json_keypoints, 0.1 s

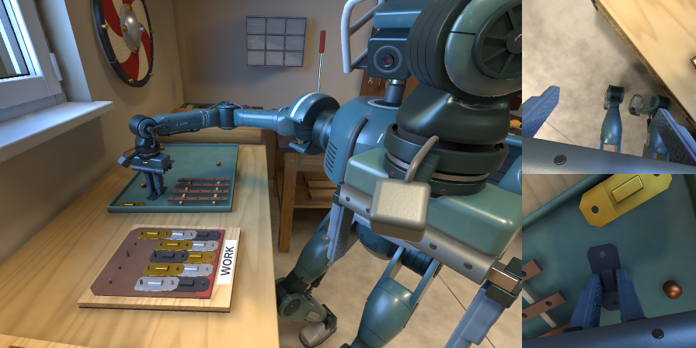R 470 -463 24, 0 1 -100, 66 -75 -1, 19. L 415 243 250, 0 0 -100, 0 -100 0, 110. Base. Camera 613 307 455, -52 -72 -46, -82 58 2
{"right": {"points": [470.7, -463.2, 143.5, 457.4, -448.0, 23.7, 482.8, -477.2, 23.4]}, "left": {"points": [414.7, 243.0, 370.3, 414.8, 177.9, 250.3, 414.7, 307.9, 250.2]}, "base": [0.0, 0.0, 0.000]}

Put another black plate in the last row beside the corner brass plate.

{"right": {"points": [470.7, -463.2, 143.6, 463.5, -455.0, 23.7, 476.7, -470.1, 23.6]}, "base": [-0.1, -0.1, 0.000]}
